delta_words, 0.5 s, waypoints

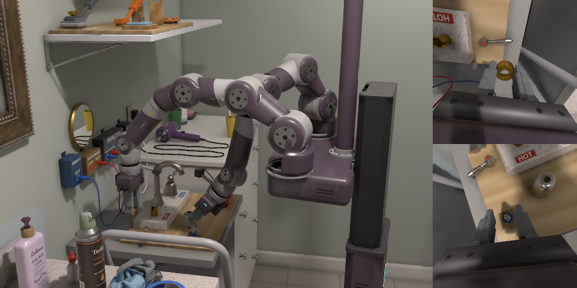R -82 691 1466, -57 77 29, 43 -2 90, 38. L -277 650 1463, -1 100 0, -28 0 -96, 31. Base. Camera 782, 0 29 96, 100 1 0

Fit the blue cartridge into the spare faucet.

R left 3 down 30 away 2 tipaway 0 L right 0 close 31 B500500500
